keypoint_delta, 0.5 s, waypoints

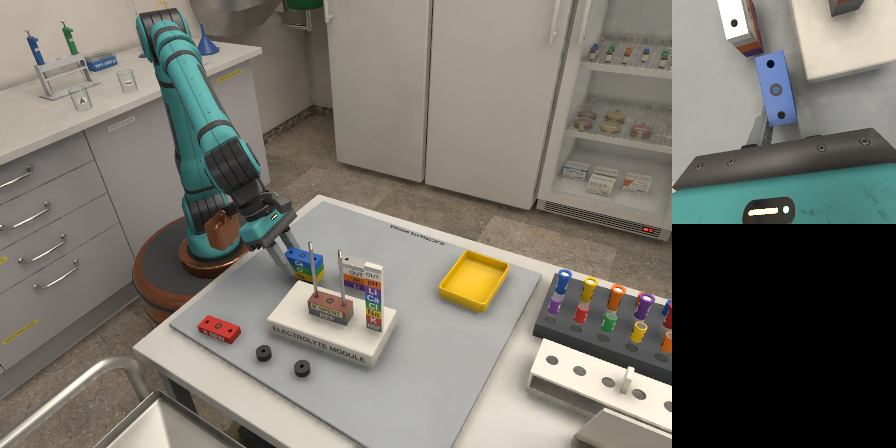R -124 604 723, 41 88 -21, -45 0 -89, 30. Camera 649, -4 58 81, 100 7 0

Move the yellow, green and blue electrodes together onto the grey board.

R500515500496500492505501510
